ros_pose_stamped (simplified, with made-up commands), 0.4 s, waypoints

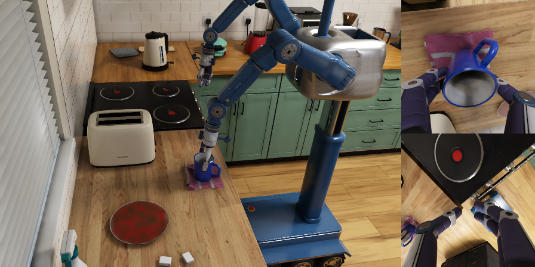R 560 -171 188, 13 13 -98, -63 -76 -18, 21, tips 0 -20 145, 12 18 147, -12 18 146. L 646 315 72, 17 12 -98, 16 98 14, 71, tips 0 46 145, 12 -43 147, -12 -42 147. Camera 908 1398 931, -18 -82 -54, -98 19 5
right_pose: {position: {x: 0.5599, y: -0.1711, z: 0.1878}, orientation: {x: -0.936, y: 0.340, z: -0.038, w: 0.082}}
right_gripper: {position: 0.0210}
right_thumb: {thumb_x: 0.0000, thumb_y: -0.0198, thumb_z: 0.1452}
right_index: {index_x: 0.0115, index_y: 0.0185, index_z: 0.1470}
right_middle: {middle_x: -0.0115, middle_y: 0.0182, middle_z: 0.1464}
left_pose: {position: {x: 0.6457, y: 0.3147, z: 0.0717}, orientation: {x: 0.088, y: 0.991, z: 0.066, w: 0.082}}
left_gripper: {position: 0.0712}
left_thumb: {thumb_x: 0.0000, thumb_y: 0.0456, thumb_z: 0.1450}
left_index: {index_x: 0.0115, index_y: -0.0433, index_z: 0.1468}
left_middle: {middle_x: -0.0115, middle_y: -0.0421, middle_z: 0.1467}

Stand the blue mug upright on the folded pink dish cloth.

right_pose: {position: {x: 0.5592, y: -0.1708, z: 0.1886}, orientation: {x: -0.936, y: 0.340, z: -0.039, w: 0.083}}
right_gripper: {position: 0.0213}
right_thumb: {thumb_x: 0.0000, thumb_y: -0.0196, thumb_z: 0.1452}
right_index: {index_x: 0.0115, index_y: 0.0181, index_z: 0.1469}
right_middle: {middle_x: -0.0115, middle_y: 0.0191, middle_z: 0.1463}
left_pose: {position: {x: 0.6451, y: 0.3147, z: 0.0713}, orientation: {x: 0.088, y: 0.990, z: 0.066, w: 0.083}}
left_gripper: {position: 0.0731}
left_thumb: {thumb_x: 0.0000, thumb_y: 0.0478, thumb_z: 0.1450}
left_index: {index_x: 0.0115, index_y: -0.0455, index_z: 0.1469}
left_middle: {middle_x: -0.0115, middle_y: -0.0443, middle_z: 0.1467}
